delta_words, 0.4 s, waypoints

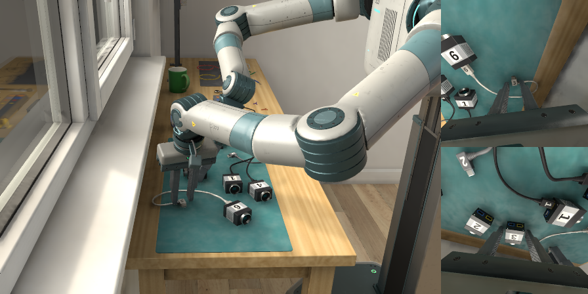R -50 594 1119, -42 90 -12, 27 0 -96, 62. L -78 588 972, -10 96 27, -93 1 -37, 30. Base. Camera 611, 1 42 91, 100 -3 0

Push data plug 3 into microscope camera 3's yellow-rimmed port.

R down 1 tipaway 0 close 40 L down 2 tipaway 0 close 30 B500500500
